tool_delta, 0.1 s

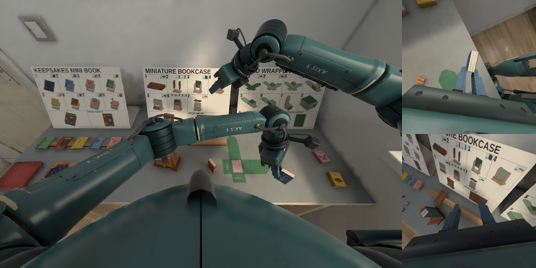R 59 256 432, -41 79 46, 75 0 66, 40. L 260 430 200, 34 90 -28, -63 0 -78, 13. Base. Head 0 50. Camera 541, 0 76 65, 100 0 0

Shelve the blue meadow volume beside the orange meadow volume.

R500500500 L510500479500500500495 B500500500
